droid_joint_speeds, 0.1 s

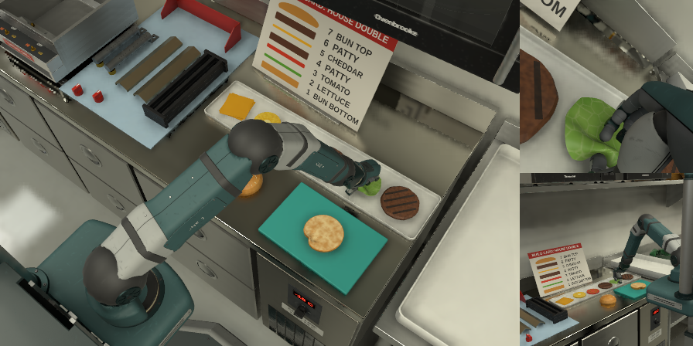R joints 18 59 87 -6 0, 690 -192 0, 3 -1 -100, 95 -31 4, 12, tips 17 19 106, 20 50 107, 6 43 75. Torso joints 735. Base. Camera -46 -446 1207, 42 35 -84, 61 -79 -3

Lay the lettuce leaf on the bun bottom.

[0.00, 0.00, 0.00, 0.00, 0.00, 0.91, 0.000, 0.036, -0.001, 0.005, -0.025, -0.019, 0.001, -0.001, -0.014, 0.000, 0.000, 0.000, 0.00]
